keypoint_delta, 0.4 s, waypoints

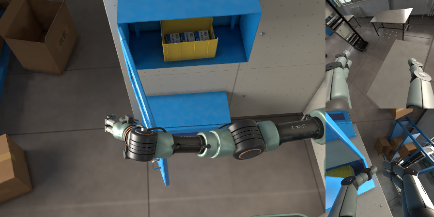R -192 945 493, -42 64 64, -90 -36 -23, 11, tips 0 -15 146, 12 14 146, -12 13 146. L 193 802 -393, -53 59 -60, -49 37 79, 126, tips 0 75 145, 12 -74 147, -12 -74 147. Camera 2386, -4 87 49, 100 5 0

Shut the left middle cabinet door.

R508517487516498508507496509t500500500i500501500m500500500 L501500501499499499499499499
